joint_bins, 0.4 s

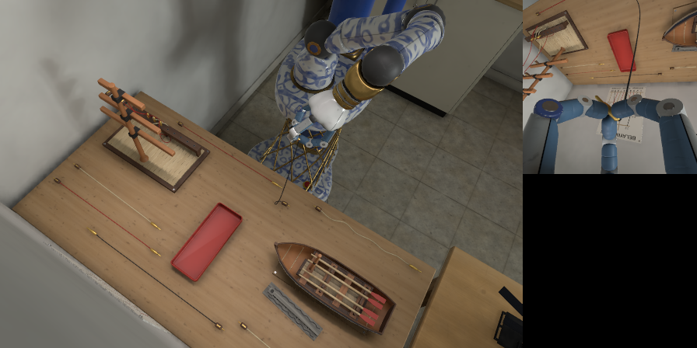R joints 90 -53 73 87 33 77 -51, 502 151 438, 40 -39 -83, 73 68 3, 6, tips 0 -11 131, 10 5 131, -10 5 131. Torso joints 590. Base. Camera 964 316 1152, -42 -22 -88, -55 83 6

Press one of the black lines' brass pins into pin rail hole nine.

107 141 102 166 115 110 103 0 128 128 128 128 128 128 128 128 128 128 128 128 128
